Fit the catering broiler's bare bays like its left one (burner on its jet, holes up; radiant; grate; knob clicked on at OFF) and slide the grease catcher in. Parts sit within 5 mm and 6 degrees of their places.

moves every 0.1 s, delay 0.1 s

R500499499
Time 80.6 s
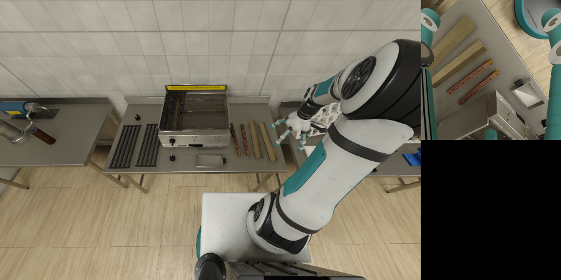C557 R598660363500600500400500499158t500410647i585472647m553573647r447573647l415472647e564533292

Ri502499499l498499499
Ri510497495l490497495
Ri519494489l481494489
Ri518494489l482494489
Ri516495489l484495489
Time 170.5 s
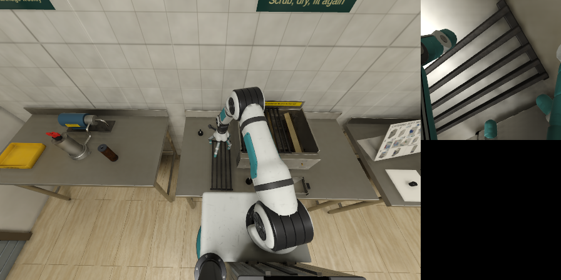C557 R518740400499600500600501499122t500431647i610464631m540556647r460555646l387463629e531592345

R501508500
R501515500
R501517499
R501514500
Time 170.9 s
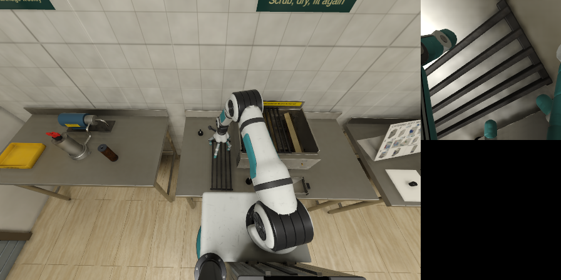C557 R518746400499600500600501499122t500431647i610464631m540556647r460555646l387463629e531597347

R501513499
R501512499
R500513499
R500513499
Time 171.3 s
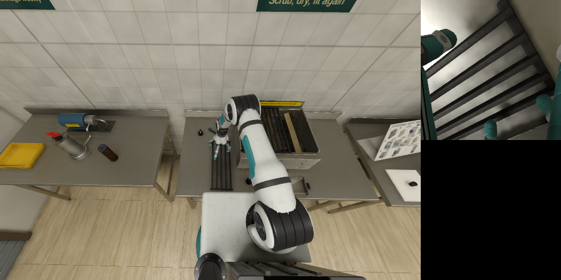C557 R518752400499600500600501499122t500431647i610464631m540556647r460555646l387463629e531602348

R501511499
R501509499t500501500m499499500r502498500
R501506499t500505500m497496500r504495500
R501503500t500508500m495493500r505493500
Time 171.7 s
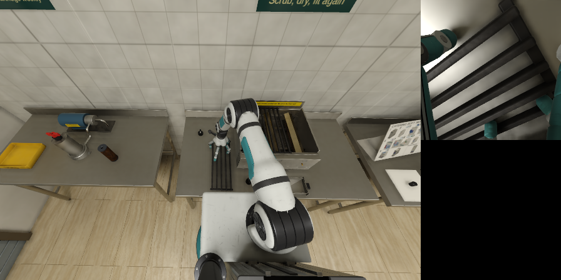C557 R518756400500600500600500499119t500433647i610464631m540555647r460554646l387463629e531606348

R500502499500500500500t500510500m494491500r507491500
R500502498t500497500m494491500r504495501
Rt500497500m500499500r501499501
Rt500515499i501499499m491488499r510486499l503501502
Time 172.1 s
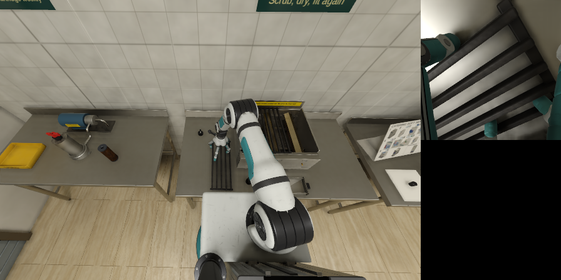C557 R519756401500600500600500499113t500434647i610464631m537551646r462551646l387463629e530606348

Rt500535494i498500501m482475496r519474496l505502505
Rt500546487i495501504m475465490r526464489l506502505
R500501498i494502505r524465490l506502505
R500498498502499501500t500548485i494502505m478463488r523462488l506502505
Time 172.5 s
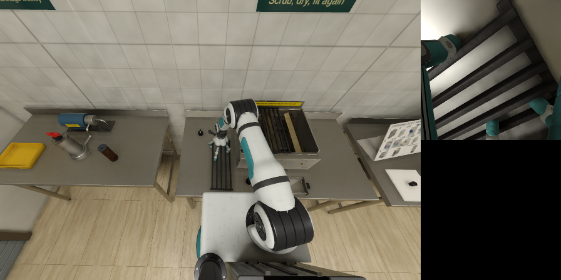C557 R518756401501600500600499499104t500438646i606465635m532550646r468550646l394465634e530607348

R500493497503500501500i494502505m480462488r520462488l506502505
R500489497504500501500t500547485i494502504m483462488r519462488l506502504
R501485498505500501500t500546486m485463489r516462489l506502504
R501481498505500501500t500545487m487463490r514462490l506502504
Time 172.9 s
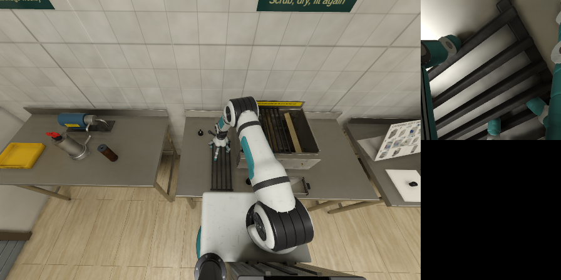C557 R519754399501600505600499499103t500437646i599468640m529549646r470550646l400467639e530602347

R500477497506499501500t500544487i496502503m488464490r513463490l506503504
R498477496507499501500i495502503m489464490r512462490l506503504
R496480496506498502500t500544488
R489487497504495502500i498500501m490464491r511463491
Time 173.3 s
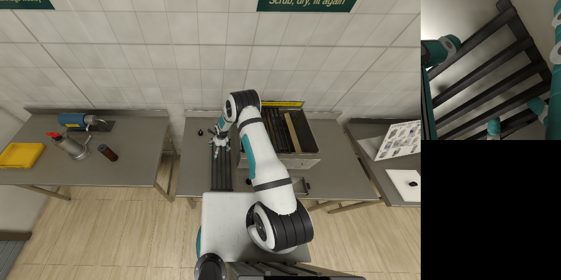C557 R518746398500599514600500500103t500437646i594469643m530549646r470549646l403467641e529593345

R482492498502492501500i498500501r510462491
R478494498501491501500
R477495497501491501500m492463491r510462491
R477496496500490501500
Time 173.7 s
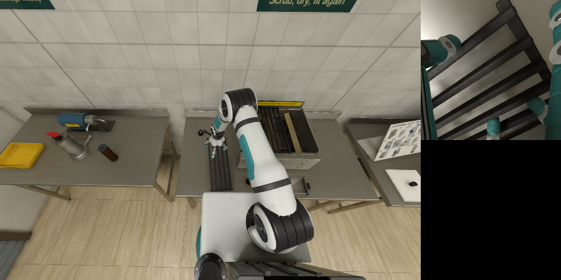C557 R509745397499599515599499512103t500437646i593469644m530549646r469549646l404467641e524592343

R477496495500490502500t500545487i499501500r508462490
R477495495501490502500m493463490
R478495494501491501500i499501500m494463491r507461490
R477496497500491501500i497501501m495463491
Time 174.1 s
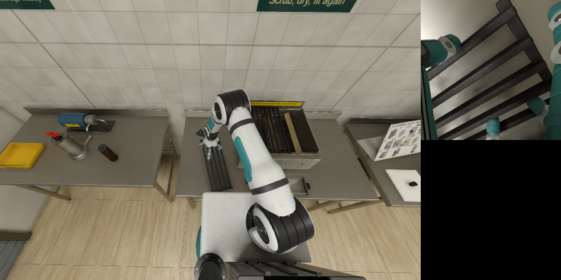C557 R498745395497599515597499525103t500437646i591470644m530548646r469549646l404466641e518593341

R479496500500491502500
R483495509500494502500m496463491r506462490
R488495518
R491495523m498463491r505462491
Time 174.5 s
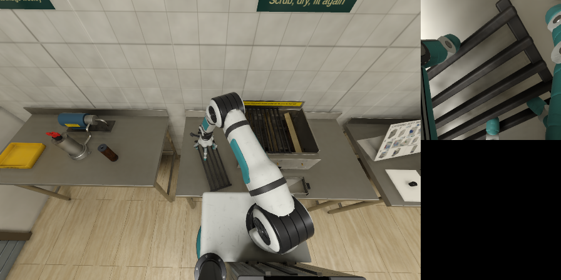C557 R491745399496599514594499533103t500437646i589471645m530548646r468549646l404466641e515596341

R492495523
R493495523m499463491r504462491
R493495522
R493495522m500463491r503461491
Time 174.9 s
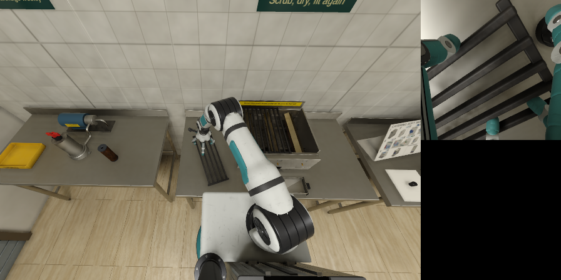C557 R487745409496599514594499533103t500437646i589471645m530548646r468548646l404466641e515602342

R493495522
R494495520m501462491r502461491
R495497516500499501500
R497500509499499501500m502462491r500461491
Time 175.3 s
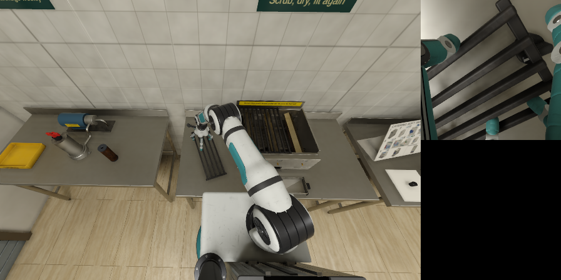C557 R484746417496599514594499533103t500436646i589471645m530548646r468548646l404466641e515610343

R499503504497499501500
R501505502497499501500m503463491r499461491
R501508501497500500500t500535493m501471494r501470494l502503502
R501508500t500513500m499492500r502492500l501501501
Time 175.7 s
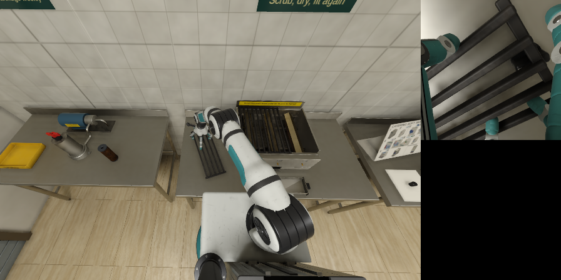C557 R483748420497599510594499533103t500435646i589471645m530547646r468548646l404465641e515617344

Rt500501500m501501501r500501500l500501500
Rt500500501m501501501l500501500
Rt500499500m501500500r499500500
Rm501500500r499500500
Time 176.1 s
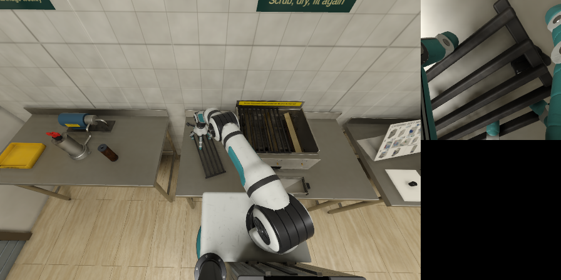C557 R483749420497600509594500533108t500433646i589471645m531550647r467550646l403465641e515619343

Rt500498500m503502500r498501500
Rt500495500i508497496m507506500r494505500l496501498
Rt500496500i513496492m509507500r493505500l490500494
Rt500499500i513496492m510507499r493505500l489501493
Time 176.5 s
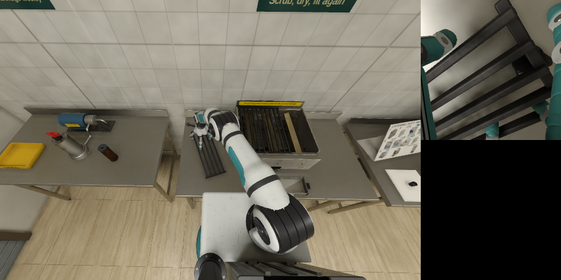C557 R483749420497600509594500533117t500429646i595469642m535552647r463553646l399465639e515619344

Rt500503500i513496491m508506499r494504500l489499492
Rm506505499
Rt500503500i507498495m504505499l496498496
Ri505498496r499502500l497499497
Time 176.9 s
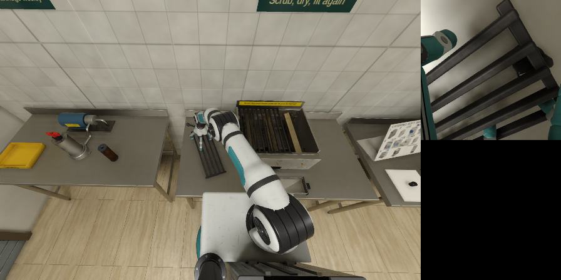C557 R483749420497600509594500533121t500433646i608465633m542554646r458555647l390464632e515619343

Ri505498496l497499497
Rm501505500r500502500
Rr501502500l497499497
R503500496m500504500r501501500
R505496491500500501500m499504500r502501500l497499497
R508493483501500501500
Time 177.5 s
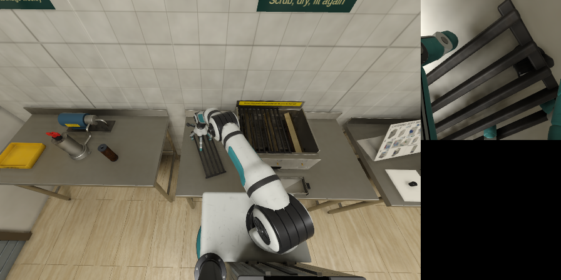C557 R483749419497600509594500533121t500433646i613463629m543555647r459555647l389464631e515617343

R510495475m498503499r501500499
R511500469m498502499
R511503469m498501500r500499500
R511505470m499500500r500499500
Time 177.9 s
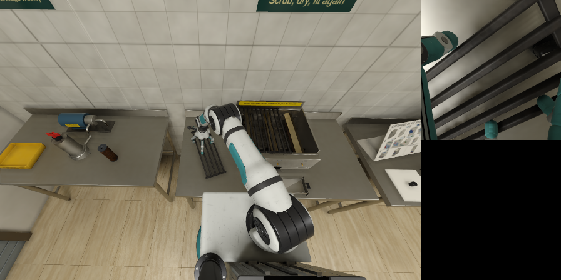C557 R487748408496599510594500534121t500433646i613463629m540557646r460555646l389464631e515605343

R510506473m499500500
R509506476m499500500
R508506478
R508506479m499501500
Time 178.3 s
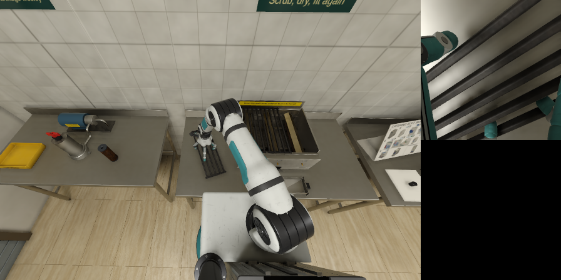C557 R491751398496599510594500534119t500433646i613463629m540555646r460554646l389464631e515601342

R507506481m499501500
R506505484t500501500m498499500r502498500
R505503490t500505500m496496500r503496500
R503502495t500508500m498499500r500499500
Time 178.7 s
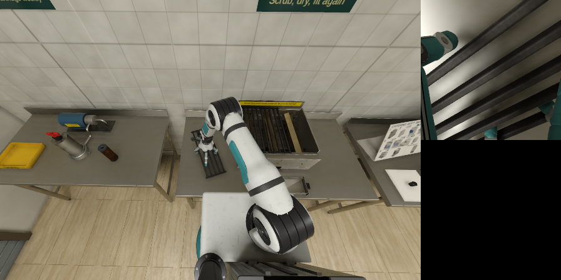C557 R493753391496599510594500534116t500434646i613463629m540554646r462553646l389464631e515600342

R502502497t500510500m500501500r499500500
Rt500505500m495494500r504493500l499500499
Rt500521498i497501502m484479498r514479498l501500501
Rt500537491i494502505m475467493r523466492l504501503
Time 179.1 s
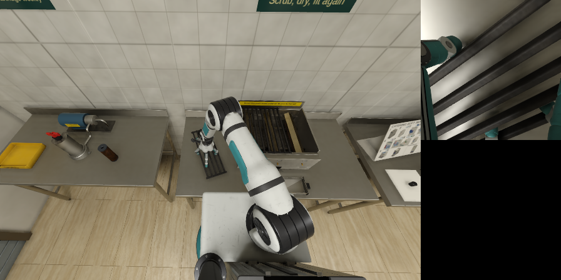C557 R494754390497599510594500534111t500439646i613463629m539552646r463552646l389464631e515600342

Rt500544487i494502505m474465490r524464490l506502505
Rt500547484i494502505m478464488r521463487l506502505
Rt500548483i494502505m487467490r513466489l506502505
Rt500543485i494502505m498474494r503474494l506502505
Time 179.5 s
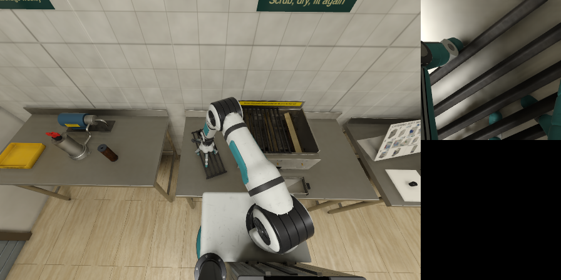C557 R494755389495599509594501533083t500442646i606465635m521540644r480540643l394465635e515601342

Rt500539488i494503504m503478497r498478498
R500492500t500534491i494503504m506481498r494480499
R500481500t500532492i494503504m508480498r492480498
R501466500t500531493i494503504m510479498r492479498
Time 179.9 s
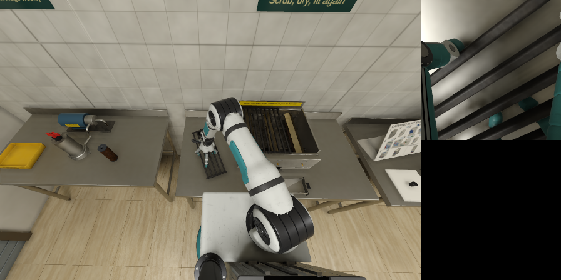C557 R494755389495600509594501533086t500442646i601466638m522541645r477541645l397465638e515599341

R501448501t500530493i494504504m496484497r505483496
R501431499i494504504
R501425500t500531493i494504504m495483496r506483496
R501428500i494504504
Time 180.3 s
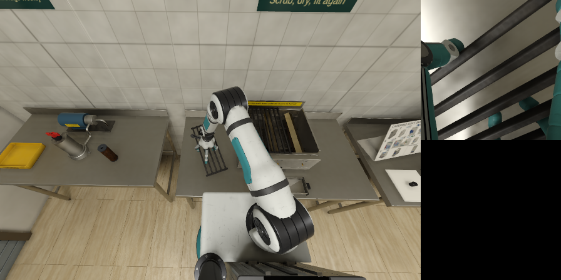C557 R494732389495599510594501533086t500442646i597466641m522542645r478541645l398465638e518578335

R501432499
R500432500t500529493i494504504m497483497r504483497
R500432500
R501436499m498484497
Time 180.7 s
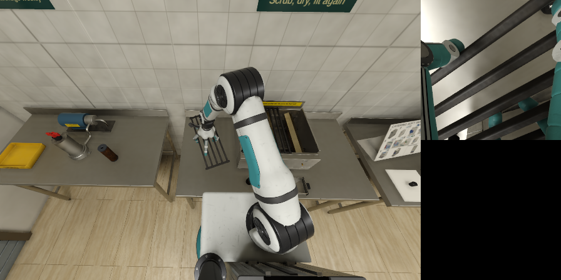C557 R494705389495599510594501533086t500442646i594467642m521542645r478542645l398465638e523559324

R501449499
R501464499
R501479500
R501490500
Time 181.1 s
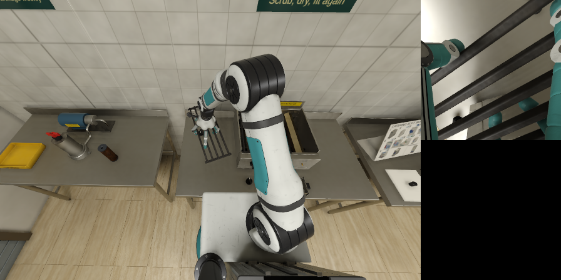C557 R494688389495599510594501533086t500442646i594467643m521542645r478542645l398465638e525551318

Ri497503502m498483497
hold
hold
B500495500
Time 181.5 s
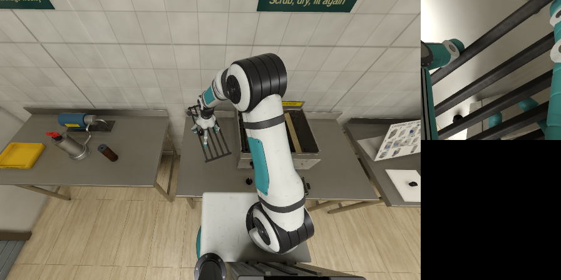C557 R494688389495599510594501533086t500442646i594467643m521542645r478542645l398465638e526551318

B500488500
B500479500
B500470500
B500462499
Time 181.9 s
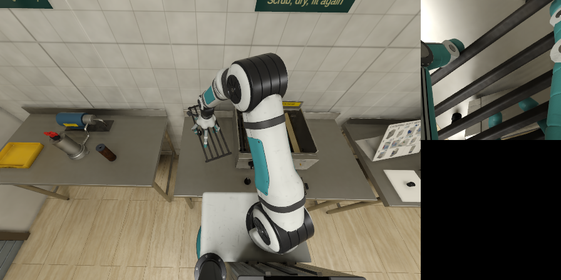C557 R495688390496599510594501533086t500442646i594467643m521542645r478542645l398465638e529551318

R502494498 B500455499
B499449499
B499443500
B500439500
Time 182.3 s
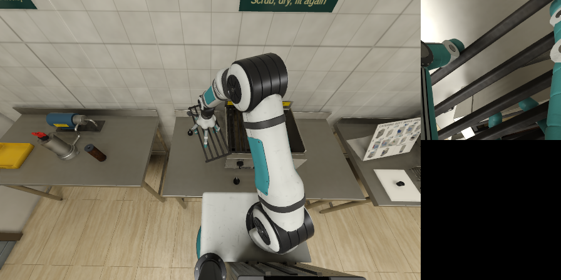C557 R494688389495599510594501533086t500442646i594467643m521542645r478542645l398465638e530551318

B500435499
B500433499
B500432499
B500431500
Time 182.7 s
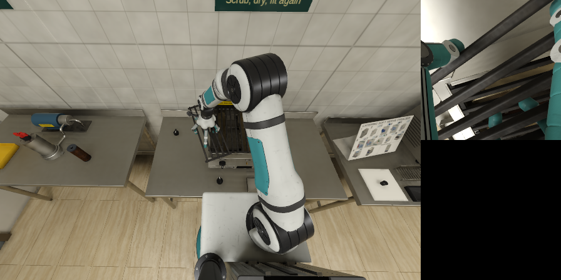C557 R494688389495599510594501533086t500442646i594467643m521542645r478542645l398465638e529551318

B499432500
B499434499
B499437499
B500441499
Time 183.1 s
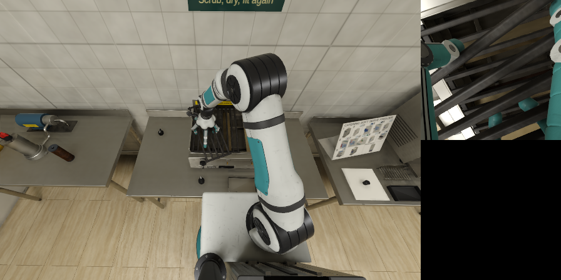C557 R494688389495599510594501533086t500442646i594467643m521542645r478542645l398465638e528551318

B500447500
B500453500
B500460500
B500467499
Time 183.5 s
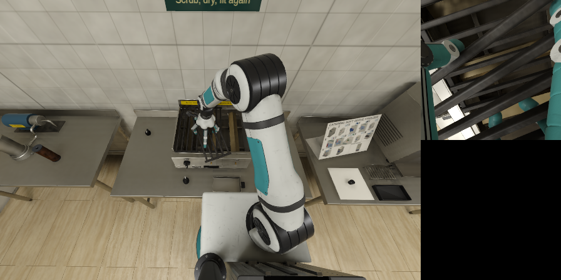C557 R493688389495599510594501533086t500442646i594467643m521542645r478542645l398465638e526552318

B500475499
B500483500
B500492500
hold
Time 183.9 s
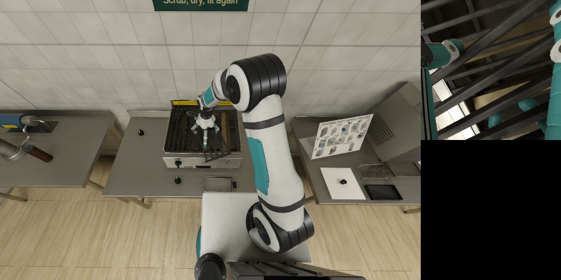C557 R493688389495599510594501533086t500442646i594467643m521542645r478542645l398465638e524552318

hold
hold
R503493499500500499500
hold
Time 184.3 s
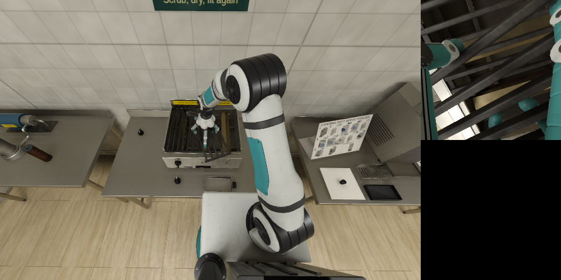C557 R494688389496599510594501533086t500442646i594467643m521542645r478542645l398465638e526551318

hold
hold
hold
R513497506499504499500
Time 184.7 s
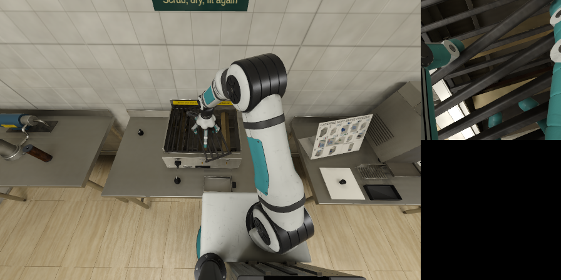C557 R494688390496599510594501533086t500442646i594467643m521542645r478542645l398465638e525551318

R527502516497508499500
R542507526496512500500
R550510531495515500500
R553512533495517499500
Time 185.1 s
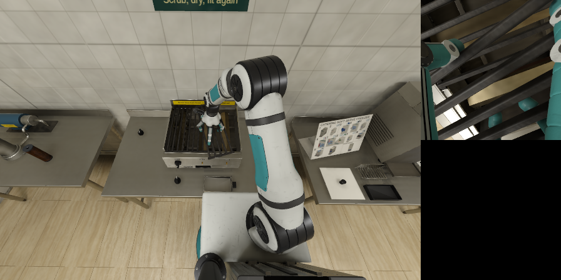C557 R507692399497600506598502520086t500442646i594467643m521542645r478542645l398465638e532558327

R548513530495516499500
R533516520497510499500
R517517508
R505509501
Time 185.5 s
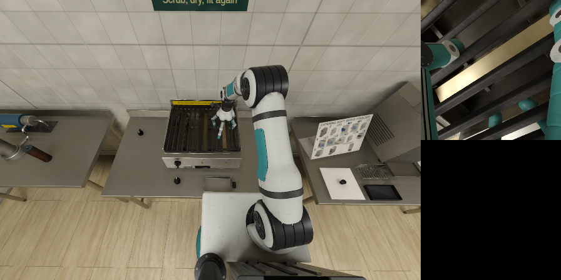C557 R523702410497600499600503501086t500442646i594467643m522542645r478542645l398465638e537570336

R500498499501500499500
hold
hold
hold
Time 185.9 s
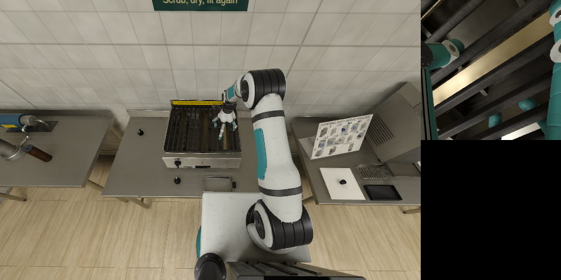C557 R524704410497600500600503500086t500442646i593467643m522542645r478542645l398465638e538570337

hold
R502493499
hold
hold
hold
